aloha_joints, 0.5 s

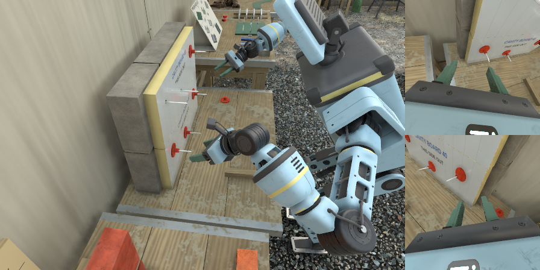R joints 8 107 7 117 -5 1 -108, 571 -348 203, 77 48 -42, 64 -65 42, 40. L joints 74 72 -17 121 -102 66 14, 555 348 286, 72 -34 -61, -42 -91 1, 68. Torso joints 283. Base. Camera 436 932 862, 14 -75 -65, -99 -16 -4
[1.297, 1.264, -0.292, 2.105, -1.778, 1.160, 0.243, 0.62, 0.146, 1.866, 0.128, 2.050, -0.094, 0.013, -1.881, 0.37, 0.283, 0.000, 0.000, 0.000]

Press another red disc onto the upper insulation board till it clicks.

[1.297, 1.264, -0.293, 2.105, -1.779, 1.161, 0.243, 0.62, 0.074, 1.939, 0.004, 1.958, 0.031, 0.104, -1.706, 0.37, 0.283, 0.000, 0.000, 0.000]
